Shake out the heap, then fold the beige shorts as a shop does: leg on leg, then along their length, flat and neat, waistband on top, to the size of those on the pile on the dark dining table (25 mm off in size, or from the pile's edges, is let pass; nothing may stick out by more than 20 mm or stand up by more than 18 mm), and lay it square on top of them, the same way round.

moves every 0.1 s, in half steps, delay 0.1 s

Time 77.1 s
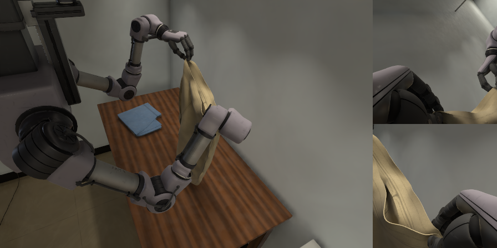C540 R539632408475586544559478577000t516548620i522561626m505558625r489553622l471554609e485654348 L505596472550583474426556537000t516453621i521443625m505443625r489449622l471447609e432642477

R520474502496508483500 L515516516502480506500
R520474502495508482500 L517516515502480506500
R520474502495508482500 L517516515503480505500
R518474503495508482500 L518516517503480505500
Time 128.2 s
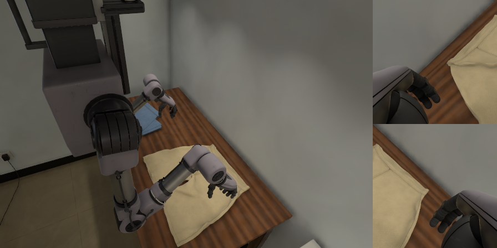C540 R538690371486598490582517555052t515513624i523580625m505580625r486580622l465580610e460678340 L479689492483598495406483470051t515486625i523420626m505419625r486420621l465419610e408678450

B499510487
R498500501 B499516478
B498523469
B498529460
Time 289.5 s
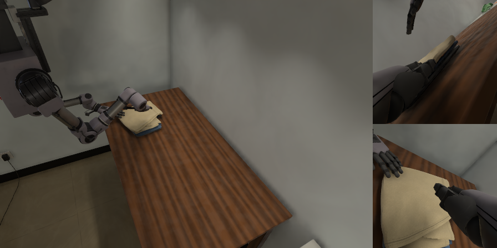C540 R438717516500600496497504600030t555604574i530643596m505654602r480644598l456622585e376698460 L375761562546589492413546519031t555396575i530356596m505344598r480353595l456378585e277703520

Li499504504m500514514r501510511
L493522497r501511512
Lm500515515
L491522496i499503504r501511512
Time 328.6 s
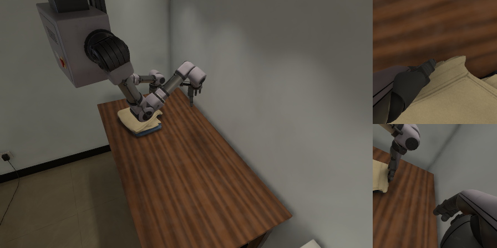C540 R514677517500600496497504600096t516488623i526606624m505606625r484606622l460602603e453658461 L440732577447562441459421454028t556396574i530360601m505347602r480356597l456377585e403654540

Li501496494
Li501495493
Li501494492
L499500498i500497495
Li500501500
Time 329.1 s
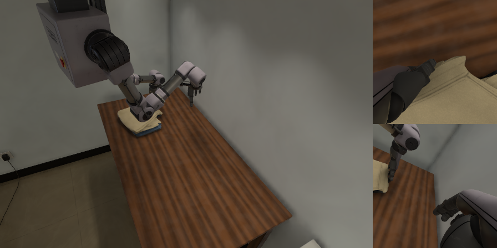C540 R514677517500600496497504600096t516488623i526606624m505606625r484606622l460602603e453658461 L440732577447562441459421454028t556396574i530358599m505347602r480356597l456377585e403654540

L496500498i500501500
Li500501500
Li501495494
L499500498500500500500i501495493
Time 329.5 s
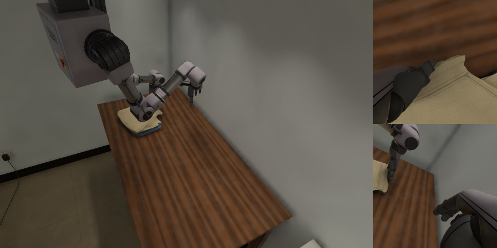C540 R514677517500600496497504600096t516488623i526606624m505606625r484606622l460602603e453658461 L440732576447562441459421454027t556396574i530361602m505347602r480356597l456377585e403654540

Li501495492
Li500500499
Lr500500501
Li500501500
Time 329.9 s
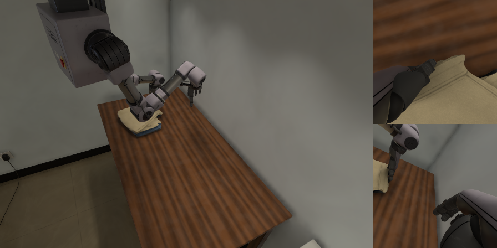C540 R514677517500600496497504600096t516488623i526606624m505606625r484606622l460602603e453658461 L440732576448562442459421454028t556396574i530358599m505347602r480355597l456377585e403654540

L501500502i500496495
L505500504i501495494
L509498506i501495493
L513496509i500497496
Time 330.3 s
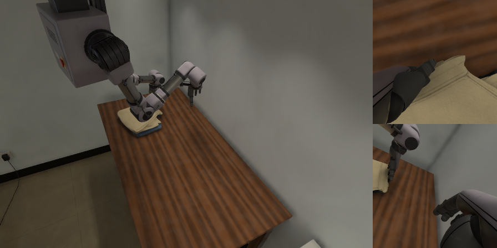C540 R514677517500600496497504600096t516488623i526606624m505606625r484606622l460602603e453658461 L441732577447562441459421454028t556396574i530358599m505347602r480355598l456377585e404653541

L513498509i500501500
L513498509
L514498510i500501500
L513498509i501496495
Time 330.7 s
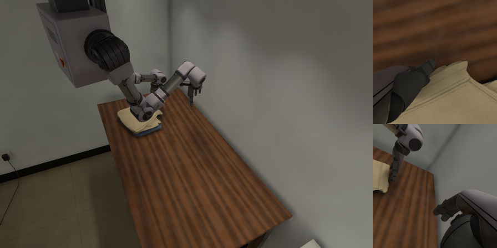C540 R514677517500600496497504600096t516488623i526606624m505606625r484606622l460602603e453658461 L443731579447562441459421454027t556396574i530361602m505347602r480355598l456377585e407651543

L510498508
hold
hold
L500500500
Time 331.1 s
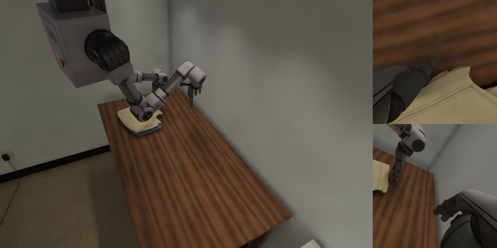C540 R514677517500600496497504600096t516488623i526606624m505606625r484606622l460602603e453658461 L445731580447562441459421454028t556396574i530360601m505347602r480355598l456377585e409650545

hold
Li500501500
Li500497496
hold
hold
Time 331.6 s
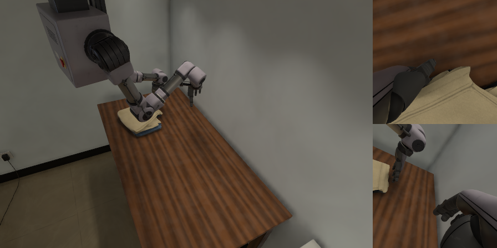C540 R514677517500600496497504600096t516488623i526606624m505606625r484606622l460602603e453658461 L445731580447562441459421454027t556396574i530361602m505347602r480355598l456377585e409650545

hold
hold
Li500501500
Li500497496
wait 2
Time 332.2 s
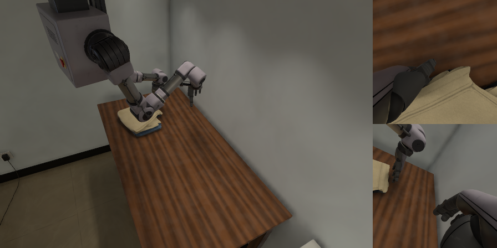C540 R514677517500600496497504600096t516488623i526606624m505606625r484606622l460602603e453658461 L445731580447562441459421454027t556396574i530361603m505347602r480355598l456377585e409650545

L507502493
L517504482
L522504474i500501500
L521502473i500497496
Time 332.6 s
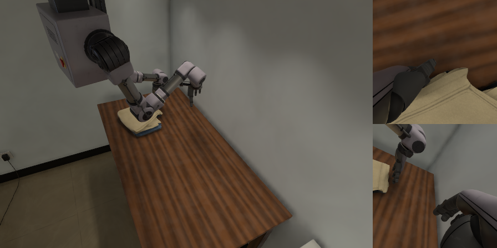C540 R514677517500600496497504600096t516488623i526606624m505606625r484606622l460602603e453658461 L447732578447562441459421454028t556396574i530359600m505347602r480355598l456377585e410649544

L518502472
L516502473
L509502473
L503500472i500501500
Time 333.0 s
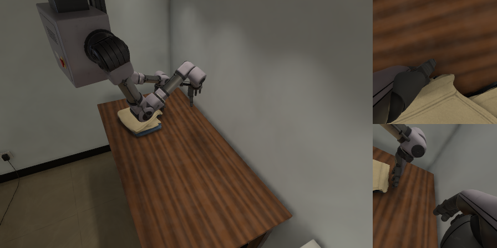C540 R514677517500600496497504600096t516488623i526606624m505606625r484606622l460602603e453658461 L451732572447562441459421454028t556396574i530360601m505347602r480355598l456377585e412649540

L497500481i500497497
L497500492
hold
Li500500499
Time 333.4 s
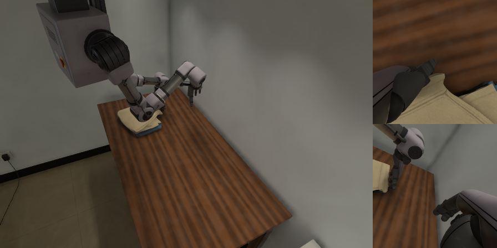C540 R514677517500600496496504600096t516488623i526606624m505606625r484606622l460602603e453658461 L451732568448562441459421454028t556396574i530359600m505347602r480355598l456377585e411651536

Li500500499
hold
L497500499i500497496
L495500496
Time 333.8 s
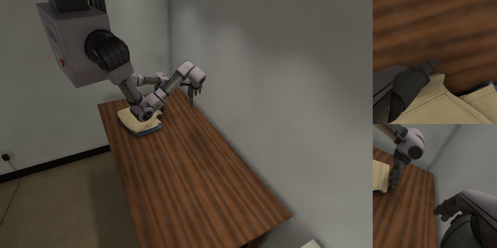C540 R514677517500600496497504600096t516488623i526606624m505606625r484606622l460602603e453658461 L451732568447562441459421454028t556396574i530360601m505347602r480355598l456377585e410651536

L494500494
L494500494
L495500496
L495500496
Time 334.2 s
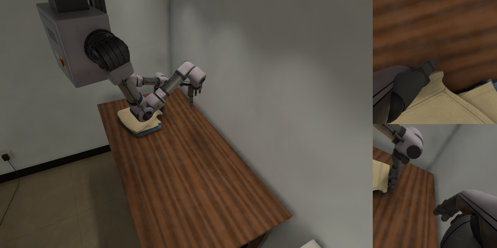C540 R514677517500600496497504600096t516488623i526606624m505606625r484606622l460602603e453658461 L450732567447562441459421454028t556396574i530360601m505347602r480355598l456377585e409652535

L494502494
L494502494
L495500496
Li500501500
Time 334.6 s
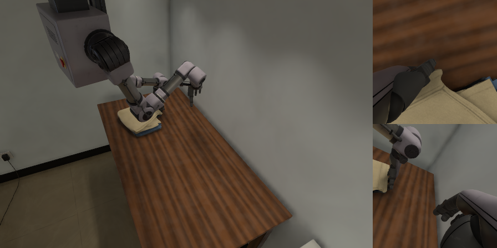C540 R514677517500600496497504600096t516488623i526606624m505606625r484606622l460602603e453658461 L449732567448562442459421454028t556396574i530360601m505347602r480355597l456377585e408653534

Li500497496
hold
Li501495494
Li500497495r500501501
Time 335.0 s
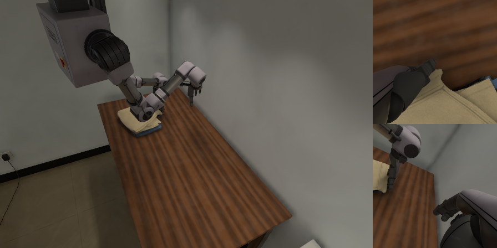C540 R514677517500600496497504600096t516488623i526606624m505606625r484606622l460602603e453658461 L448732566448562442459421454028t556396574i530360601m505347602r480355597l456377585e408653533

L506500506i500501500
L511500514i500501500
L512500523i500501500
L508500531i501495494
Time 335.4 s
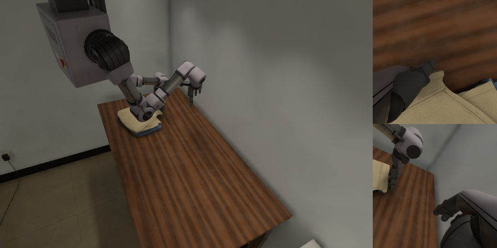C540 R514677517500600496497504600096t516488623i526606624m505606625r484606622l460602603e453658461 L450732569447562441459421454027t556396574i530362603m505347602r480356598l456377585e410651537

L497500533
L487498535
L479500535
L476500537i500501500
